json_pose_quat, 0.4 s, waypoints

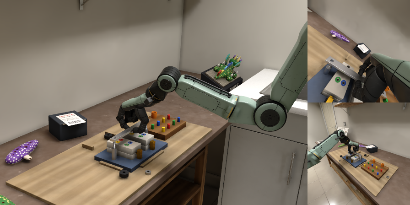R 588 329 894, 6 1 -100, 96 27 6, 6, tips 22 38 128, 25 71 131, 8 54 76, -14 51 67. Base. Camera -459 1140 1477, 71 -62 -33, -64 -76 5
{"arm": {"position": [0.588, 0.329, 0.894], "rotation": [0.018, 0.605, 0.796, 0.023], "gripper": 0.006, "thumb": [0.022, 0.038, 0.128], "index": [0.025, 0.071, 0.131], "middle": [0.008, 0.054, 0.076], "ring": [-0.014, 0.051, 0.067]}, "base": [0.000, 0.000, 0.000]}

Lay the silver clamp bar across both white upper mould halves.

{"arm": {"position": [0.588, 0.329, 0.885], "rotation": [0.017, 0.604, 0.796, 0.022], "gripper": 0.000, "thumb": [0.023, 0.047, 0.125], "index": [0.026, 0.062, 0.126]}}
